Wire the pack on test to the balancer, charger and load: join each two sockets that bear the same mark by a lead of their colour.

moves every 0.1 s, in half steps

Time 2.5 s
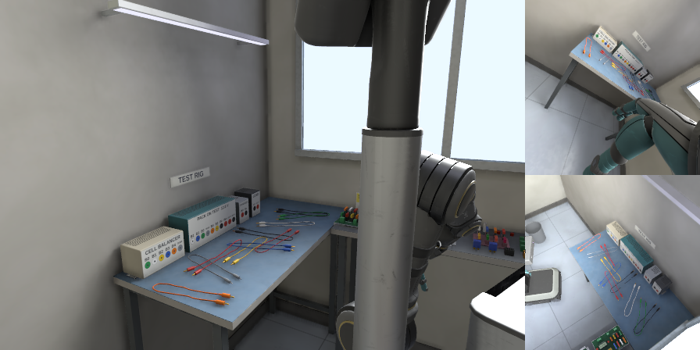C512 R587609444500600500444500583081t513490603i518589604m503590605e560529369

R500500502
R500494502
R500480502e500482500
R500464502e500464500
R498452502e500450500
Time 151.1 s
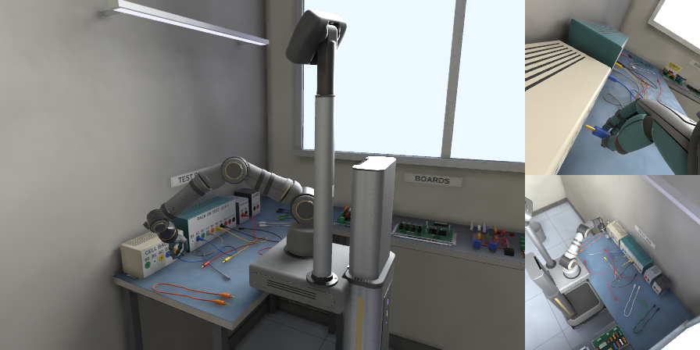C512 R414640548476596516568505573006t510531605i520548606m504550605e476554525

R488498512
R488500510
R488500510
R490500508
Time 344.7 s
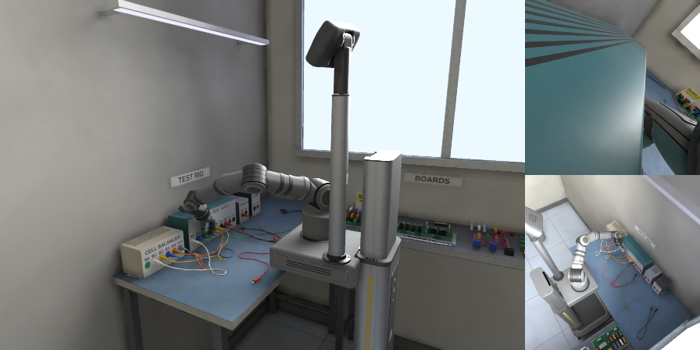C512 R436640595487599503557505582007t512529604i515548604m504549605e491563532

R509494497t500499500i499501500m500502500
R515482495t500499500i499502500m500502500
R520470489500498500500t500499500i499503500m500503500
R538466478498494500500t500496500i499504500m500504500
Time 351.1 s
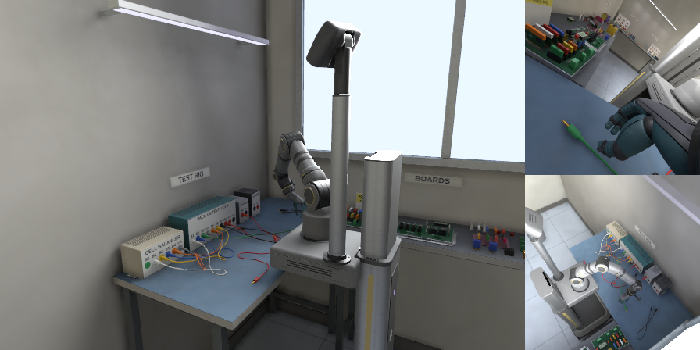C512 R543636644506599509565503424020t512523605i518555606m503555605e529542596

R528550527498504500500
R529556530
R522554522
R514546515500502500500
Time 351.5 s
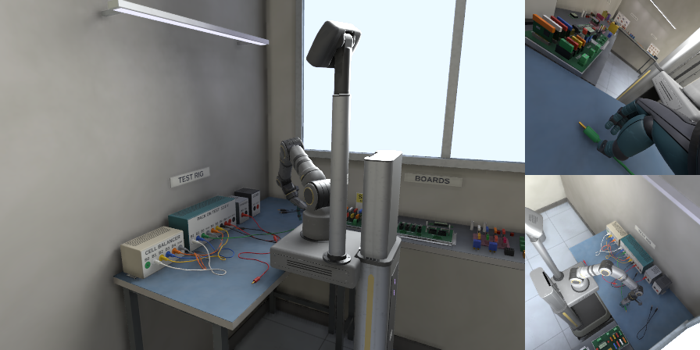C512 R548645649506600508564502423020t512523605i518555606m503555605e530550602

R505538505
R502532502
R500520500
hold
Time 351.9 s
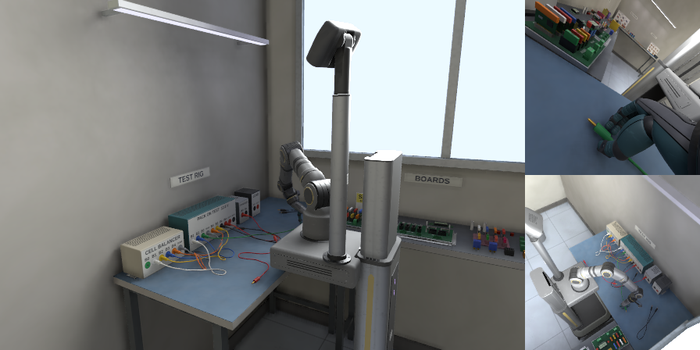C512 R549650649507600507563502423020t512523605i518555606m503555604e530553604

R498508502502500500500i500501500
Rm500502502
hold
Rt500503500i500498500m500500502
Rt500506500i500495500m500497501
hold
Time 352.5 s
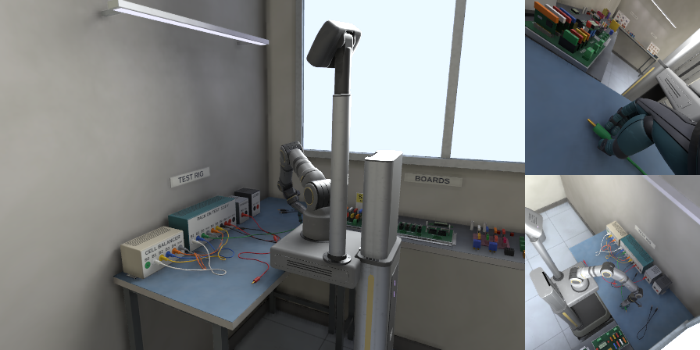C512 R549650649507599508563502423015t513526605i518553606m503553604e530553604

Rt500505500i500495500m500497501
Rt500505500i500494500m500497501
Rt500505500i500493500m500496501
Rt500500499i500497499
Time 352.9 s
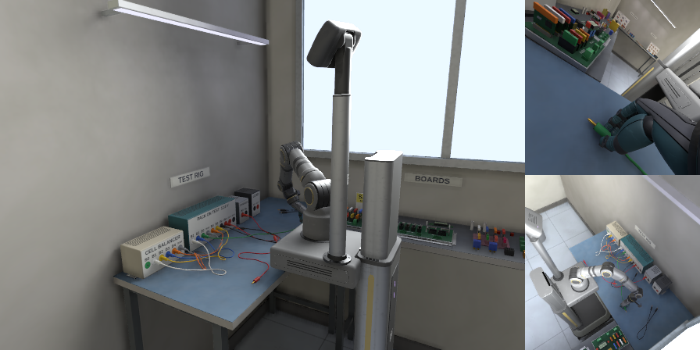C512 R549650649507599508563502423009t512529605i518552607m503551605e530553604

Rt500499499m500495500
Rm500495500
hold
hold
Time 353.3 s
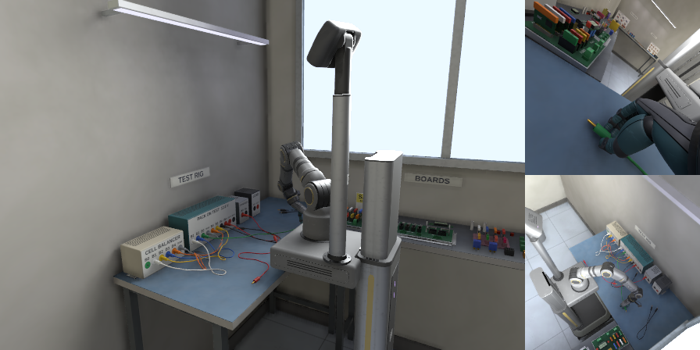C512 R549650649507599508563502423010t512527604i518550606m503548605e530553604

Rt501500500m500496501
Rt501504499i500497499m501500500
Rt501512496i500492497m500498499
Rt502519493i499488495m500496498
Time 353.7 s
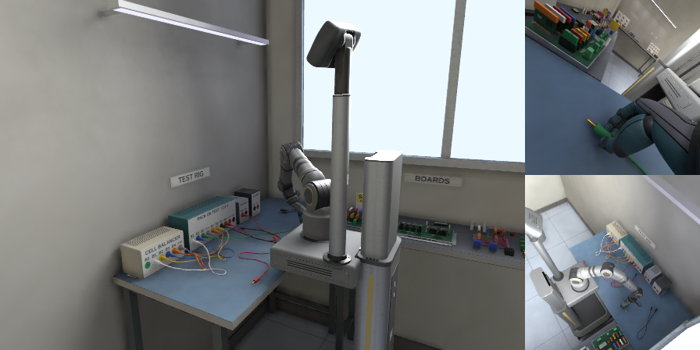C512 R549650649506599508563502423008t512528604i518549605m504548604e530553604

Rt502520493i499487495m500494498
R495504503
R488486498502498500500
R481460493500494500500
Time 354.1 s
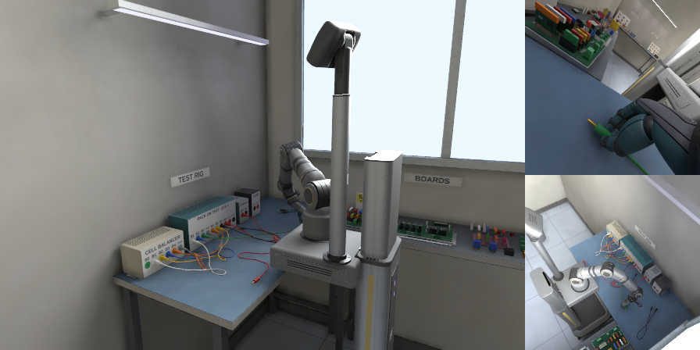C512 R548649649506599508564502423006t512530604i518549605m503548605e529553604

R469424482500486500500i499486495
R460396473500480500500
R451382465500470500500t502513495i500490496m500495498
R448378460500466500500t502516494i500488495
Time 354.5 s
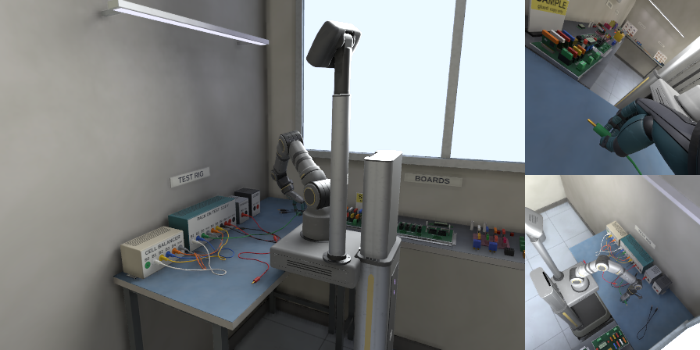C512 R541632644505599509574503433007t512529604i518549605m503547605e528541595

R445380458500460500500t502518493i500487495m501494498e515424417
R445382458498458500500t503520492i499486494
R445386458498456498500
R448394460498454498500m500493497
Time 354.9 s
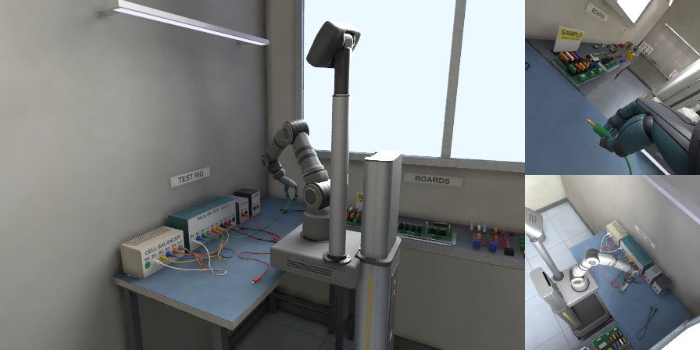C512 R531611637503599510589502454006t512529604i518548605m504547605e531528580

R457414468500458500500
R468438476500464500500
R482464487
R491484494498490500500t502517494i499488496m500495498
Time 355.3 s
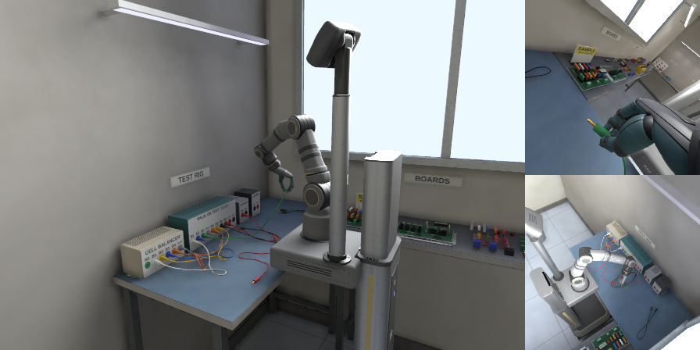C512 R526600632501599511596502472006t512529604i518548605m504547605e535523570

Rt502514495i499490497
hold
Rt502515495
Ri499489496
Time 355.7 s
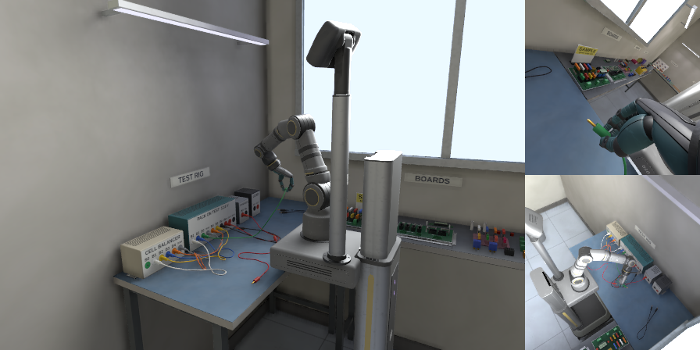C512 R525600632501599510596502473007t512529604i518549606m503547605e535523570

hold
hold
R502502502
hold
hold
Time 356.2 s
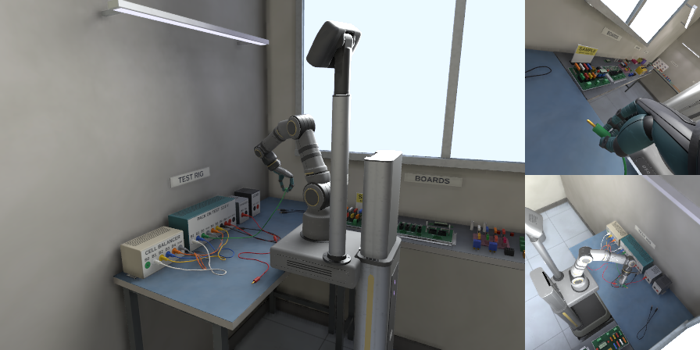C512 R526600633501599510596502473007t512529604i518548606m503547605e535523570

hold
B500501500
B503508500
B508521500
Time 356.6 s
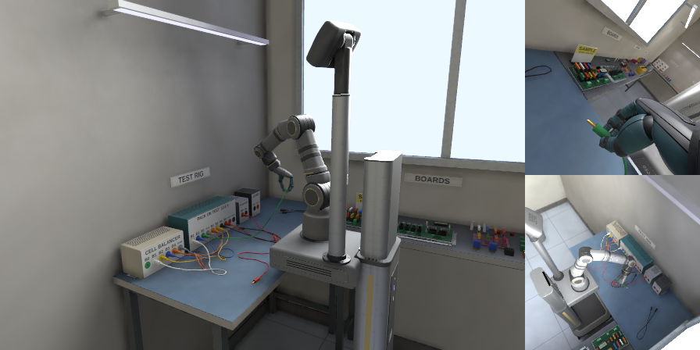C512 R525600632500599510596503472007t512529604i518548606m503547605e534523569

B514537500
B518549501
B520555501
B519554501
